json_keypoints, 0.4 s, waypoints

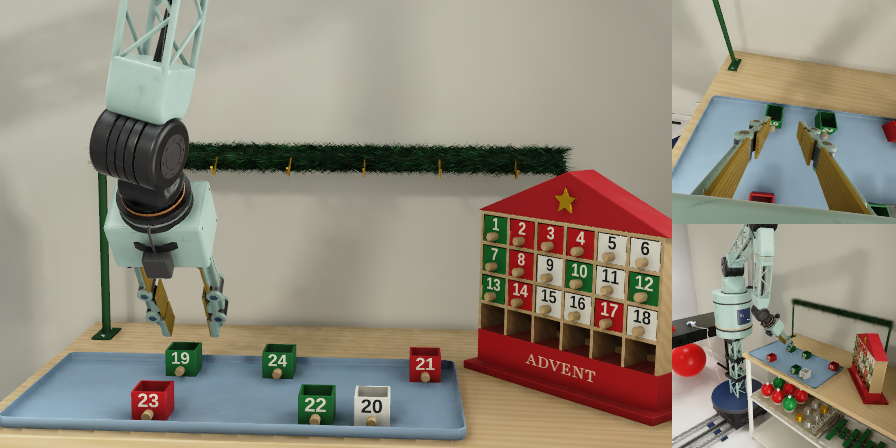R 539 37 102, 4 66 -75, 100 -4 1, 54. Base. Camera 796 -1362 448, -4 99 -15, 100 4 1
{"arm": {"points": [534.6, -42.9, 192.0, 502.2, 38.2, 101.7, 576.2, 35.1, 102.8]}, "base": [0.0, 0.0, 0.000]}

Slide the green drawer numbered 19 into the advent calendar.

{"arm": {"points": [514.2, -31.6, 173.8, 478.7, 49.6, 84.7, 552.8, 48.0, 84.6]}, "base": [0.0, -0.2, 0.000]}
